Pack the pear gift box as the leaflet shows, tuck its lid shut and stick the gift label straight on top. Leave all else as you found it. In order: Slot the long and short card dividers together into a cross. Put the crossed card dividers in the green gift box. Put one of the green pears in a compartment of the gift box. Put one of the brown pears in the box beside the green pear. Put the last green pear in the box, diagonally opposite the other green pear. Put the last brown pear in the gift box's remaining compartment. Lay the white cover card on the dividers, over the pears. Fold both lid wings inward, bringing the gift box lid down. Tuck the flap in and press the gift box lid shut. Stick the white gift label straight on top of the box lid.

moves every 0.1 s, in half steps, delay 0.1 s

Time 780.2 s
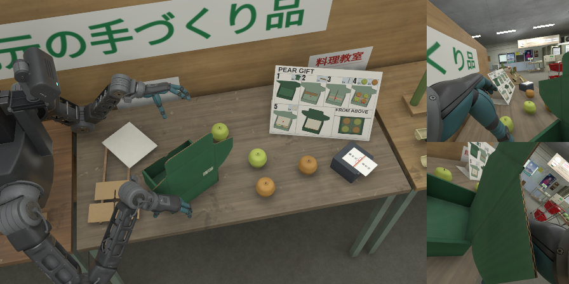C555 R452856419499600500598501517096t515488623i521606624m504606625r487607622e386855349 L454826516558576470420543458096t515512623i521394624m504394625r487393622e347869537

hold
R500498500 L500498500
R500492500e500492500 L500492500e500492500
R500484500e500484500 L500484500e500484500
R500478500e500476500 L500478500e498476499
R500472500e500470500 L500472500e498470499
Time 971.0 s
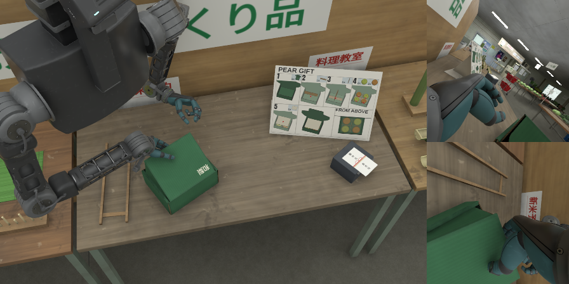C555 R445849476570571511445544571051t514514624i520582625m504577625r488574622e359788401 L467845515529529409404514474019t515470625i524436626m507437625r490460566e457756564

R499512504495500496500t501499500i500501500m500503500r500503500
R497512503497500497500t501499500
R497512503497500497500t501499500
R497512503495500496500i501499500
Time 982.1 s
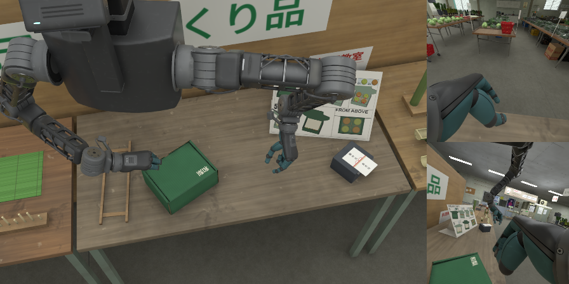C555 R441818449546582534589456485000t521544580i517548625m506544574r490540566e326775484 L542829450447583484449483584016t515475625i515432625m507456574r490460567e572710440

hold
hold
hold
R500502500 L500502500
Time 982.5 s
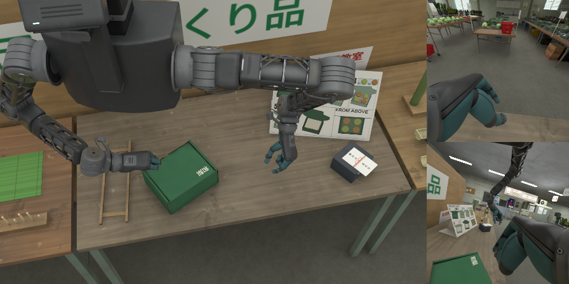C555 R441818449546582534589456486000t521544580i517548625m506544574r490540566e326775484 L541829450447583484448483584016t515475625i515432625m507456574r490460567e572710440

R500512500e500512500 L500512500e500512500
R500528500e500530500 L500528500e500528500
R500544500e500544500 L500544500e500544500
R500552500e500548500 L500554500e500550504
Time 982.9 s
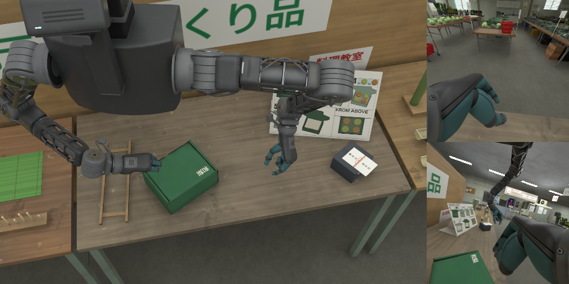C555 R441822449546582534589456485000t521544580i517548625m506544574r490540566e326777484 L541833450447583484449484584016t515475625i515432625m507456574r490460567e572713440

R500556500e503548499 L499556502e500552506
R500552500e501546498 L500552500e500550504
R500544500e500544500 L500544500e500544500
R500542500e500544500 L501542498e501542498
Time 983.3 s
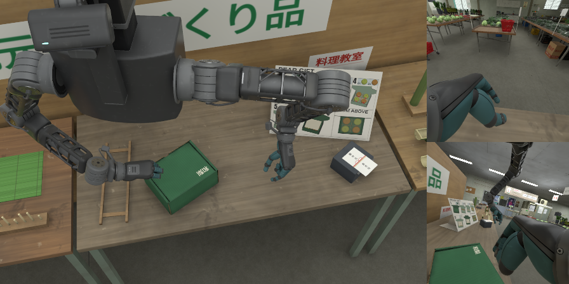C555 R441834449546582534589456486000t521544580i517548625m506544574r490540566e326789484 L541845450447583484448484584016t515475625i515432625m507456574r490460567e572725441

R500542500e500544500 L500542500e501542498
R500544500e500544500 L499544502e501544498
R500542500e500544500 L500542500e501544498
R500536500e499544502 L500536500e498538493
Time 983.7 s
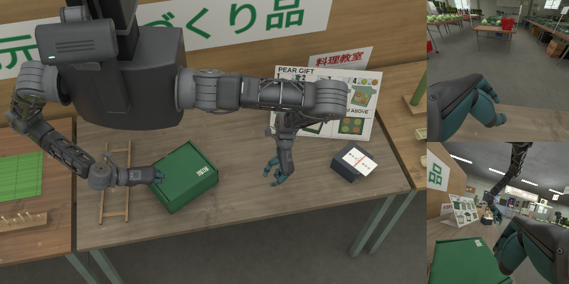C555 R441843449546582534589456485000t521544580i517548625m506544574r490540566e326799484 L541854450447583484448483584016t515475625i515432625m507456574r490460567e572734441

R500522500e497534501 L500522500e499526491
hold
hold
hold
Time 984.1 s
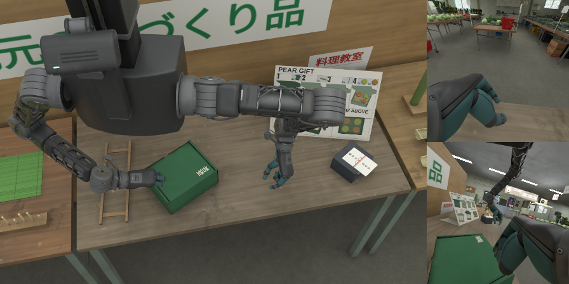C555 R441845449546582534589456485000t521544580i517548625m506544574r490540566e326803484 L541856450447583484448483584016t515475625i515432625m507456574r490460567e572738440

hold
hold
L512498492509506493500
L526496482520512487500
L544494470534518479500e483434433
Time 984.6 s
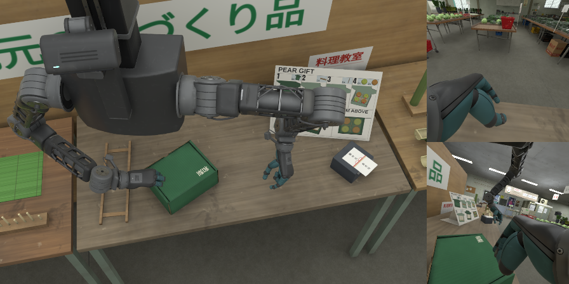C555 R441845449546582534589456485000t521544580i517548625m506544574r490540566e326803484 L543856449449586489450481585016t515475625i515432625m507456574r490460567e571734435

L557494465543524474500
L563494460547526469500
L563496460547528469500
L563494467546526471500e465446443
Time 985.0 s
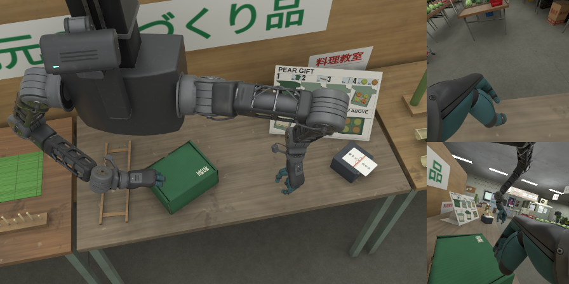C555 R441846449546582534589456485000t521544580i517548625m506544574r490540566e326803484 L555855443467592522459465584016t515475625i515432625m507456574r490460567e565720420

L567494473545524473500e465462447
L571494479540520475500
L576494487534518479500
L585492502527514487500
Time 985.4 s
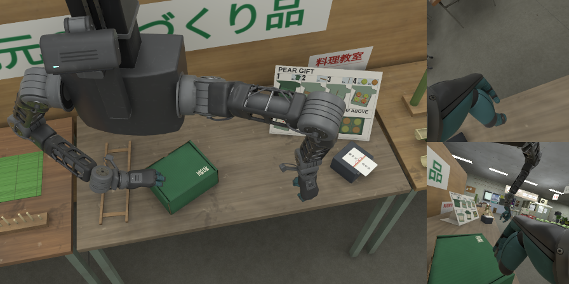C555 R441845449546582534589456485000t521544580i517548625m506544574r490540566e326803484 L570854439489584553464447577016t515475625i515432625m507456574r490460567e558715409

L590490512518510492500
L573492516510504496500
L551494514
L537496510502500501500
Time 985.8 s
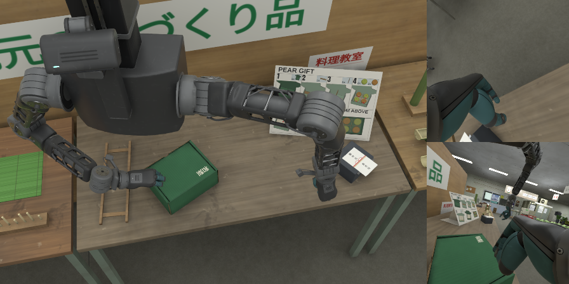C555 R441845449546582534589456485000t521544580i517548625m506544574r490540566e326803484 L586852442496578563465440572016t515475625i515432625m507456574r490460567e562713417

L536498512
L536498512
L535498514502500501500e523500584
L540500514504500501500e519510572
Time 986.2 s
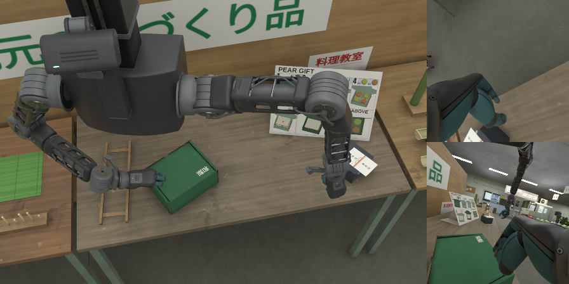C555 R441845449546582534589456485000t521544580i517548625m506544574r490540566e326803484 L593851444496577564465439572016t515475625i515432625m507456574r490460567e567712434

L567506520512504498500e517528554
L599512526521510495500e518550535
L615522530531516493500
L618528527537518489500
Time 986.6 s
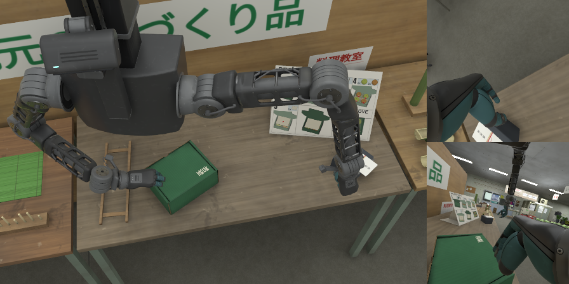C555 R441845449546582534589456485000t521544580i517548625m506544574r490540566e326803484 L609853450499570572468432566016t515475625i515432625m507456574r490460567e571722442

L619536526543522485500
L619538526545524484500
L606536525543522485500
L590530523537518487500
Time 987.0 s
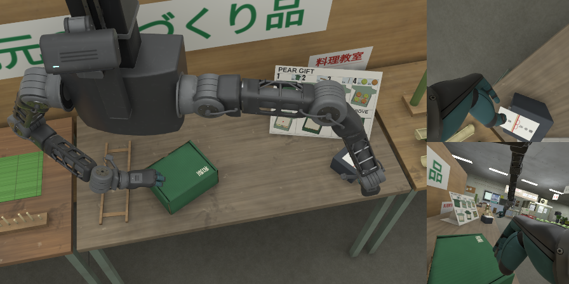C555 R441846449546582534589456485000t521544580i517548625m506544574r490540566e326803484 L631858455514549586470419550016t515475625i515432625m507456574r490460567e572740442

L567524516528516490500
L543516511518510492500
L524506505509506495500
L510502502503504497500
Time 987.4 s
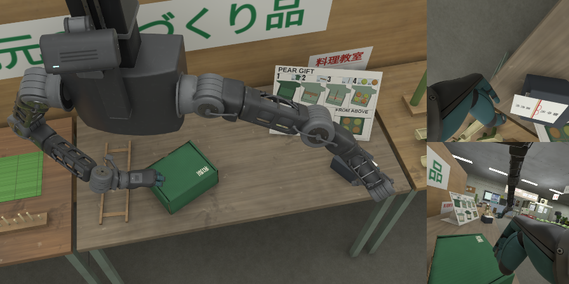C555 R441845449546582534589456485000t521544580i517548625m506544574r490540566e326803484 L646862459525528593469412535016t515475625i515432625m507456574r490460567e567765441

hold
hold
L499504504t500499500i500501500
L493516512
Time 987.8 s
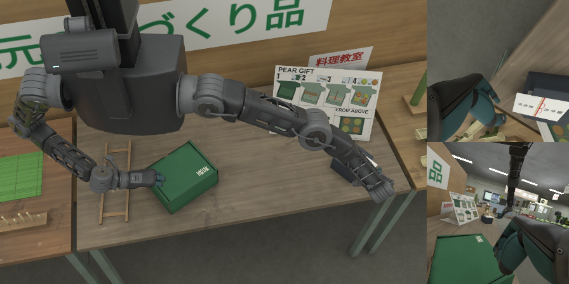C555 R441846449546582534589456485000t521544580i517548625m506544574r490540566e326803484 L646862459527527592469412535016t515475625i515432625m507456574r490460567e567765441

L485532522500498500500t500498500
L478534528t500494499i501504499m500501499r500500499
L478526528t500498500i500502500m500501500
L478512528t500496499i500503500m500500499
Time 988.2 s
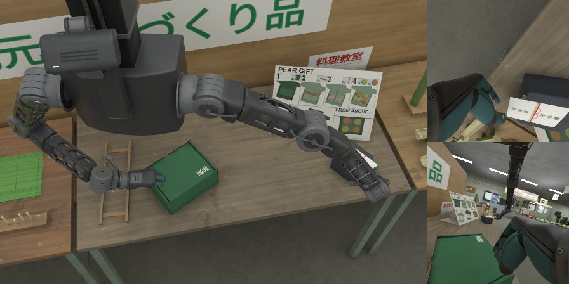C555 R441846449546582534589456485000t521544580i517548625m506544574r490540566e326803484 L643868463526527593469412535011t515471624i516434625m507456574r490460566e566767442

L479504526t500493498i500506499m500500497r500500497
L484498518t500501500i499500500m500500501r500500501
Li500498501r500500501
hold
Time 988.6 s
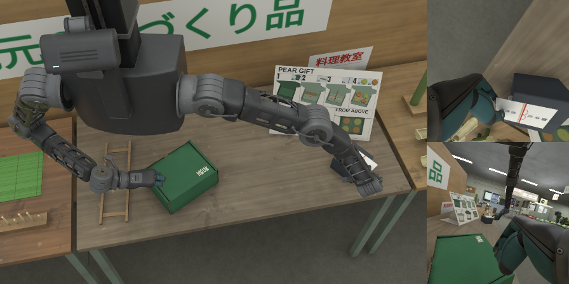C555 R441846449546582534589456485000t521544580i517548625m506544574r490540566e326803484 L639869468526527593468412535006t515468624i515437625m507457573r490460565e568763444

Lt500497500i501504500
Li501506500
Li500506500
Lt500497500i500505500
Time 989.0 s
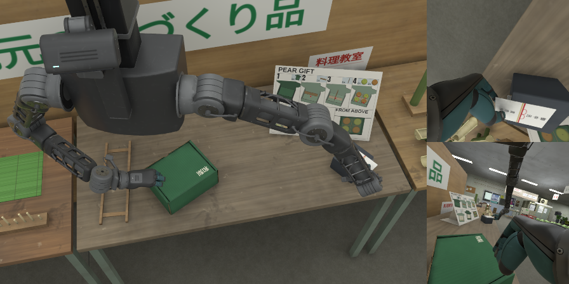C555 R441846449546582534589456485000t521544580i517548625m506544574r490540566e326803484 L639869468526527593468412535005t515467624i516439626m507457575r490460566e568763444

Lt499497501i500506500
Li501506500
Lt500496500i501506499
Lt500494499
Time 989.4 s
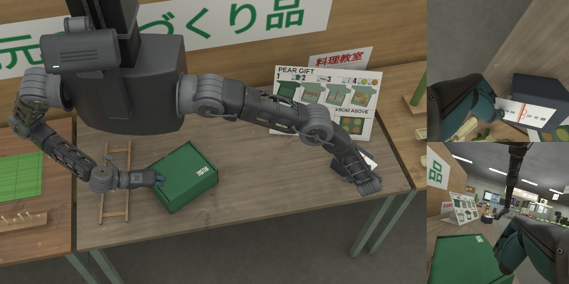C555 R441846449546582534589456485000t521544580i517548625m506544574r490540566e326803484 L639869468526527593468412535000t515465625i516445626m507457575r490460566e568763444

Lt500494500
Lt500497499i500502500m500500499
Lt501493497i501506498m500500497r500500498
Lt501492496i501507497r500500497
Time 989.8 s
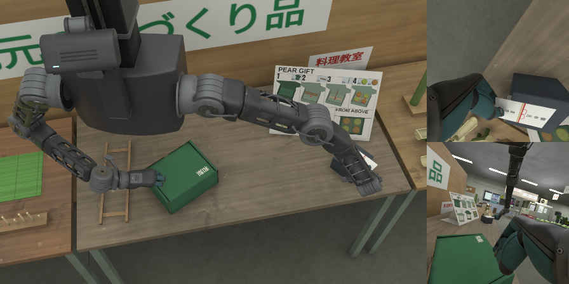C555 R441846449546582534589456485000t521544580i517548625m506544574r490540566e326803484 L639869467526527593468412535000t515462625i517448626m507457574r490460566e568763443

Lt501492497i501507497m500500497
L500500500t501491498i501508498m500500497r500500497
L501488496m500500497r500500497
L504474495m500500497
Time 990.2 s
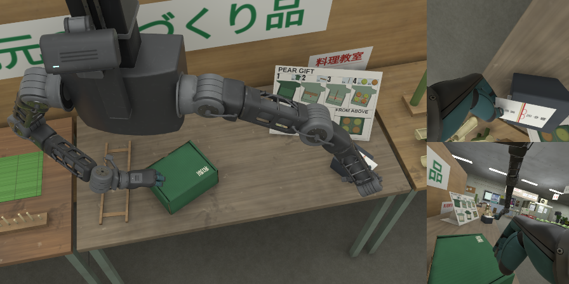C555 R441846449546582534589456485000t521544580i517548625m506544574r490540566e326803484 L639869468526527593468412535000t514461624i517449625m507457571r490460563e568763444

L507460492t501494498i501505498m500500497r500499497
L512452485t501493498i501505498m500500497
L515448484t501494498i501504498r500499498
L513452488t500496499i500503499m500499499
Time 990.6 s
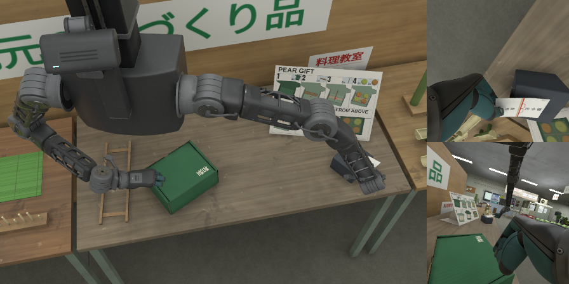C555 R441845449546582534589456485000t521544580i517548625m506544574r490540566e326803484 L641860465526527593468412535000t515461624i517450625m507457566r490459559e570753443

L510464491m500499501r500500501
L505480493
L501492498
hold
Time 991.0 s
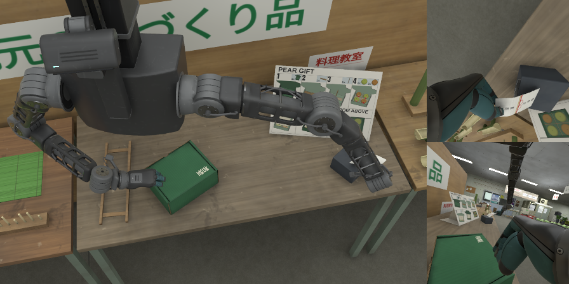C555 R441846449546582534589456485000t521544580i517548625m506544574r490540566e326803484 L643854464526527593468412535000t515461625i517449625m507456567r490458559e571748442

hold
hold
L493480502506508502500
L481462505510516506500
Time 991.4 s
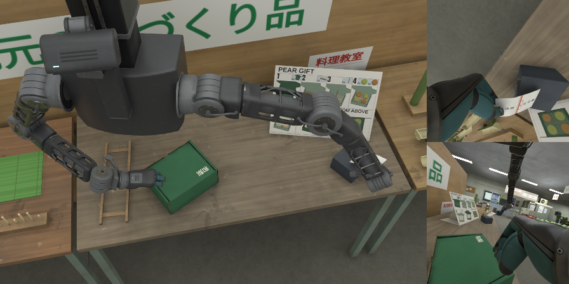C555 R441846449546582534589456485000t521544580i517548625m506544574r490540566e326803484 L643854464526527593469412534000t515461625i517449625m507456567r490458559e571747442

L459468516521528513500
L437494529529538518500t500495498i501505498m500501501r500500501
L423512536533544520500i501506498r500500501
L423514538533546520500t500494498m500500499r500500499
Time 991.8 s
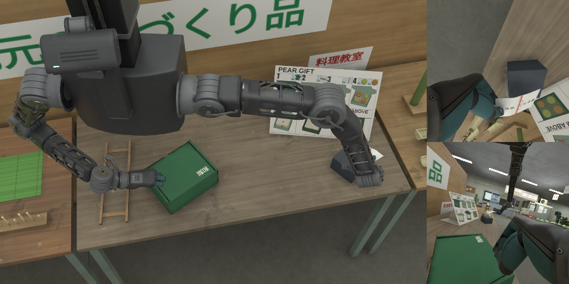C555 R441846449546582534589456485000t521544580i517548625m506544574r490540566e326803484 L634849468545515588484404525000t515461624i517449625m507456567r490458560e572737441

L426510540535546520500t500493498i501507498m500499498r500499498
L425510541535546520500t501492497m500500497r500499497
L424510541535546520500i501507497m500500497
L424510541535546520500t501490497i502508497m500499498r500499498
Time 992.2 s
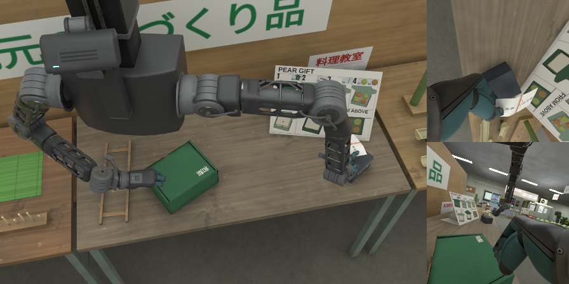C555 R441846449546582534589456485000t521544580i517548625m506544574r490540566e326803484 L619850475570504571503400503000t515461624i517450625m507456565r490458558e572736442

L426510540533546520500m500499498
L426510540533546520500
L425508537531546519500
L422508534529546520500t500493498i500508497
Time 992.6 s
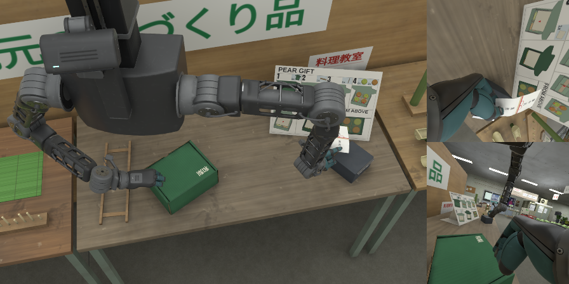C555 R441846449546582534589456485000t521544580i517548625m506544574r490540566e326803484 L605852482589502545514404476000t515460624i518449625m507455563r490457556e572741443

L422506527524546520500m500500501
L422506523522546521500t500496499i500505499m500501502r500501501
L422506518519544523500m500501503r500501502
L421504516516544524500m500501503r500501503
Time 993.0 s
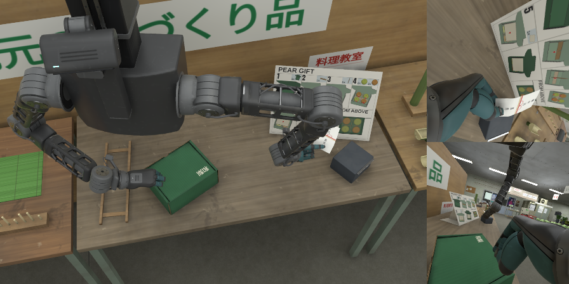C555 R441846449546582534589456485000t521544580i517548625m506544574r490540566e326803484 L589854487598511514517412455000t514461624i517450625m507456564r490457557e572746446

L420504507512544524500m500500503
L418504500508542524500
L415506492504540527500
L415504486500540528500
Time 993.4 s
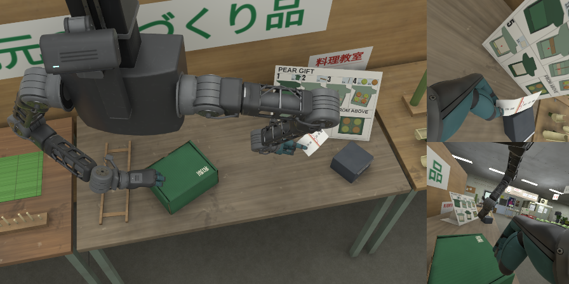C555 R441846449546582534589456485000t521544580i517548625m506544574r490540566e326803484 L572856486595529486516419443000t514461625i517450625m507456567r490458559e571751448

L412504478495538530500
L411504469491536533500
L407506457485534537500
L406506450480530539500t501494498i500503499r500501501
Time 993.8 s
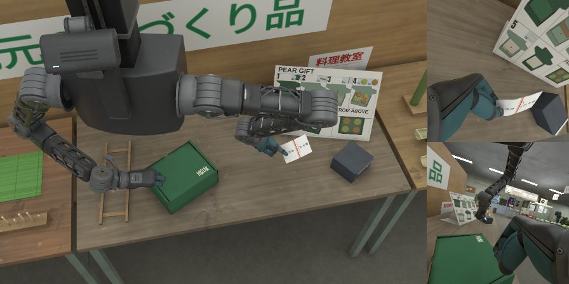C555 R441846449546582534589456485000t521544580i517548625m506544574r490540566e326803484 L555857481581545464518421441000t514461625i517450625m507456568r490458559e571752450

L404504445477528542500
L404502445477528542500t502493498
L402500448477530541500t502492498i501505499
L402498455478530539500t502491497i501506498m500500499r500499499
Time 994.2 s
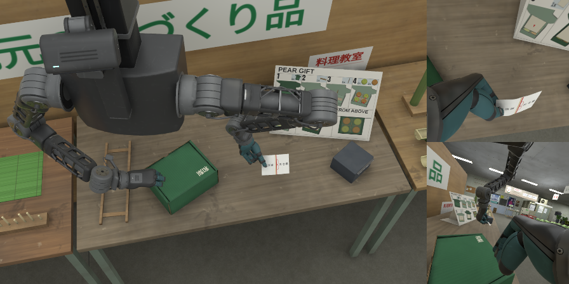C555 R441846449546582534589456485000t521544580i517548625m506544574r490540566e326803484 L532859468553559439531419450000t515461625i517450625m507456568r490459560e571753451

L400492465477530536500i501507497m500500498r500499498
L401488472478530534500t501491497i501509497m500500497r500499497
L400484482481530531500m500500497e493526506
L400480491483530528500m500499498r500499498
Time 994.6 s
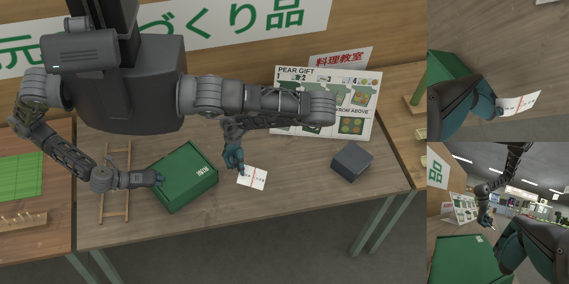C555 R441846449546582534589456485000t521544580i517548625m506544574r490540566e326803484 L513857461526558423540421454000t515460624i517449625m507456566r490458558e570755452

L399472501482530523500t501492498i501507498
L400466514483530517500t501494499i501504499r500500501
L398460524484530513500t501494498m500501502r500501502
L397456532485530511500i500503499m500501503r500501503
